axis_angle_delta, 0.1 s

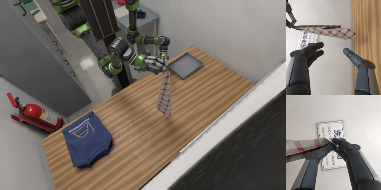R 710 -40 596, 88 47 9, -8 -4 100, 0, tips 0 -2 144, 12 5 148, -12 2 148. L 508 151 290, 77 -64 0, -1 0 -100, 50, tips 0 34 146, 12 -33 147, -12 -33 146. Base. Camera 1013 -329 1049, -46 25 -85, 58 81 -8

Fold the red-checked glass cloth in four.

right position: 0.0 0.0 0.0; thumb: 0.0 2.6 -1.7; index: 0.0 -2.5 -1.5; middle: 0.0 -2.4 -1.5
left position: 0.0 0.0 0.0; gripper: 5.0; thumb: 0.0 0.0 0.0; index: 0.0 0.0 0.0; middle: 0.0 0.0 0.0
base: 0.0 0.0 0.0
